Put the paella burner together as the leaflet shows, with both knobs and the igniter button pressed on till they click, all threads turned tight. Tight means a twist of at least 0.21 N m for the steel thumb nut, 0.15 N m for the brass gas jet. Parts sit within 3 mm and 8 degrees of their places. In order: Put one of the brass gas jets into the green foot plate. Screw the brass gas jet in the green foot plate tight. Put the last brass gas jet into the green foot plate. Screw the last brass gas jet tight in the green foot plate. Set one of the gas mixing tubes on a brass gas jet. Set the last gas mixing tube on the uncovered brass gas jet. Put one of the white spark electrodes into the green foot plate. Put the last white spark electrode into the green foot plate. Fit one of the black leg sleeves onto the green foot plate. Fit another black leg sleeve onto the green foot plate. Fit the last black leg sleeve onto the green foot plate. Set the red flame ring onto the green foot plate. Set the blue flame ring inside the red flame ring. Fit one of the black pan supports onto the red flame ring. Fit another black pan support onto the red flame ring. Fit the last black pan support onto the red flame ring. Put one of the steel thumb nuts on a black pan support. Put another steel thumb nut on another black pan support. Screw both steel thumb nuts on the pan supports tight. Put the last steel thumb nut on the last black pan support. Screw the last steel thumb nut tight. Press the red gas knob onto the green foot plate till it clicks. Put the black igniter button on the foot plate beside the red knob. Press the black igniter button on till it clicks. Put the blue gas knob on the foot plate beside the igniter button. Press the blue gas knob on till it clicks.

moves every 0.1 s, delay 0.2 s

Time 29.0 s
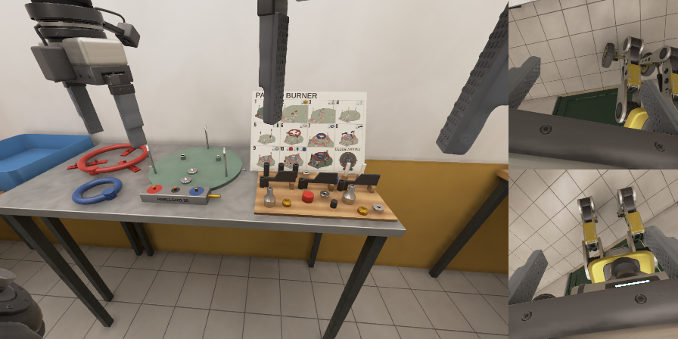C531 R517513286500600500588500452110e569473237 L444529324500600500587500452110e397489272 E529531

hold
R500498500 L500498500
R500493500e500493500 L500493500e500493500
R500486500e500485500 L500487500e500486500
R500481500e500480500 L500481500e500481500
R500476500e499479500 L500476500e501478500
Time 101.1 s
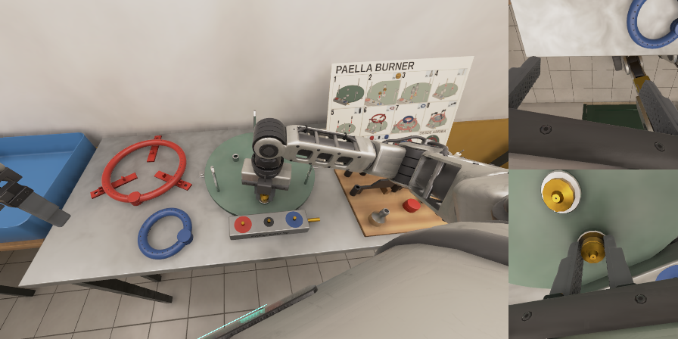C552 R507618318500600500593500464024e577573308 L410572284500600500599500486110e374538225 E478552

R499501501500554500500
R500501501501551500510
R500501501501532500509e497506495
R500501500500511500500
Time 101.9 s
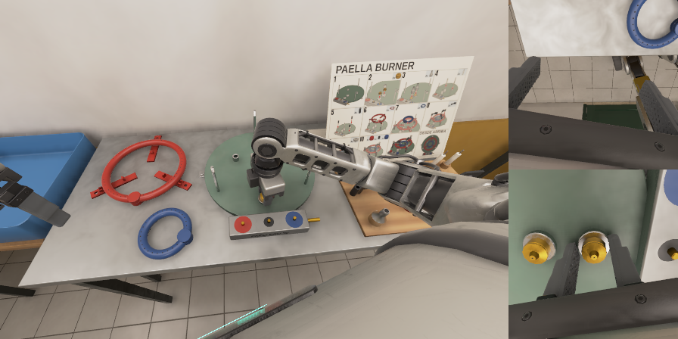C552 R507618319500600500536500407033e576580303 L410572284500600500599500486110e374538225 E478552

R501501500500447500500
R501501500500446500500
R501501500500446500500
R500501501500446500500
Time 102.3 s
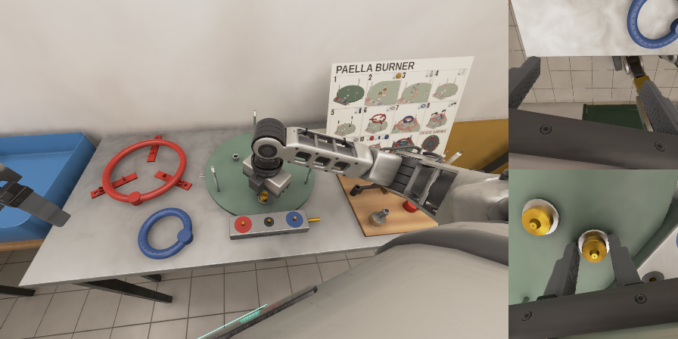C552 R507618318500600500587500450033e577575307 L410572284500600500599500486110e374538225 E478552

R500501501500446500500e502485510
R500501502500446500500
R500501501500445500500
R500501501500445500500
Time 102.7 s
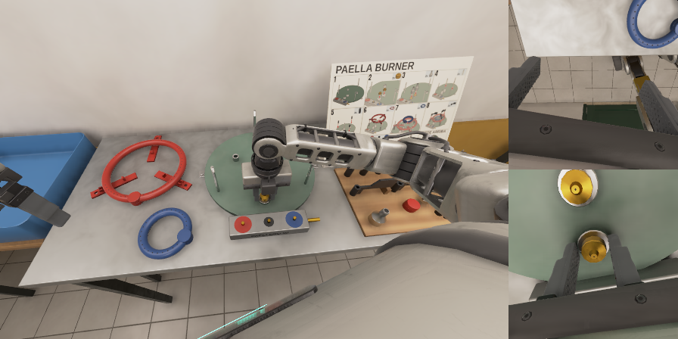C552 R507618318500600500595500530033e578569311 L410572284500600500599500486110e374538225 E478552

R500501500500446500500
R501501499499446500500
R501501499499446499500
R500501500500446500500
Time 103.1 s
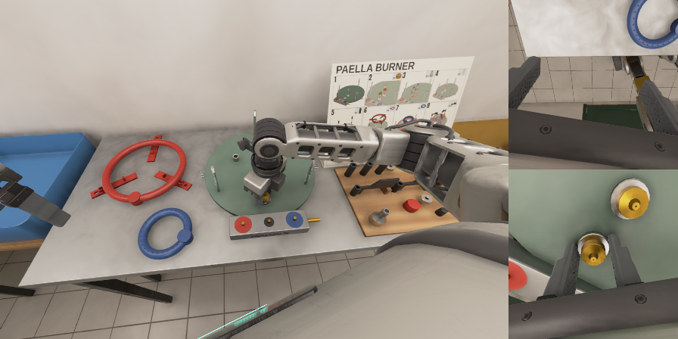C552 R507618319500600500543500590033e579564314 L410572284500600500599500486110e374538225 E478552

R500501500500445500500
R501501499500445500500
R501501500500446500500e500488506
R501501501500446500500
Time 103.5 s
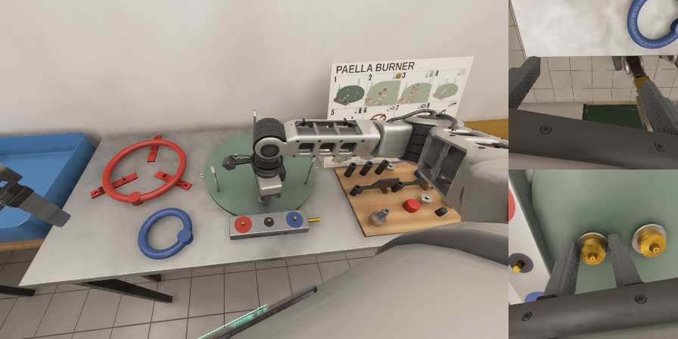C552 R507618319500600500462500593033e579561316 L410572284500600500599500486110e374538225 E478552

R501501501500446500500
R501501501500446500500
R501501502500446500500
R500501501500446500500
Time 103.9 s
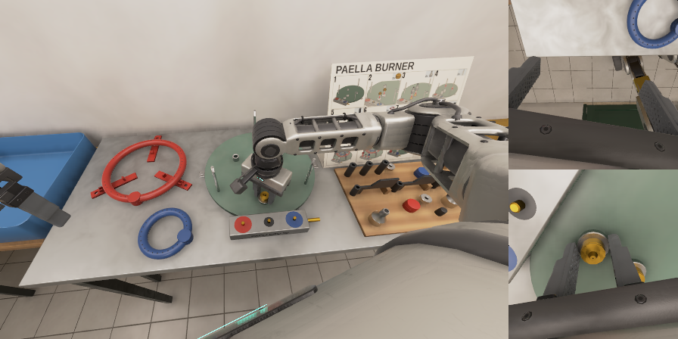C552 R507618318500600499407501536033e579556318 L410572284500600500599500486110e374538225 E478552

R500501501500446501500
R500501499500445500500
R500501500500445500500
R500501499499446500500
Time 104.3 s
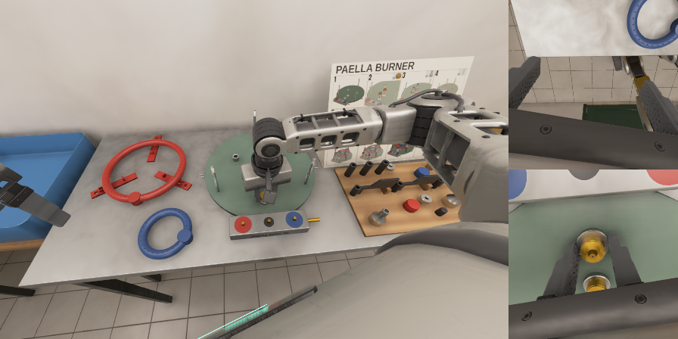C552 R507618319500600500410501456033e578553320 L410572284500600500599500486110e374538225 E478552

R501501498499446500500e499490504
R501501498500449500500
R500501499500468500500
hold
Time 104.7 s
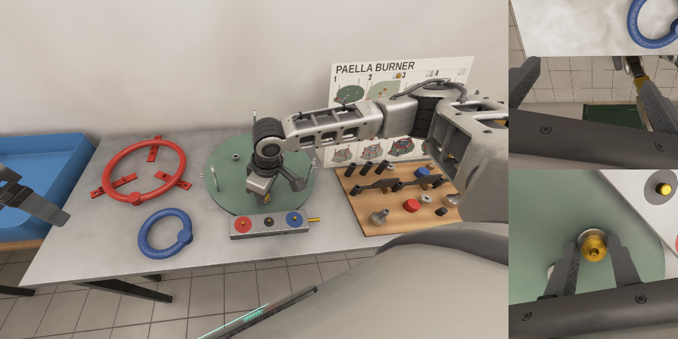C552 R507618319500600500469500405033e578549321 L410572284500600500599500486110e374538225 E478552

hold
R501501499500500500487
hold
hold
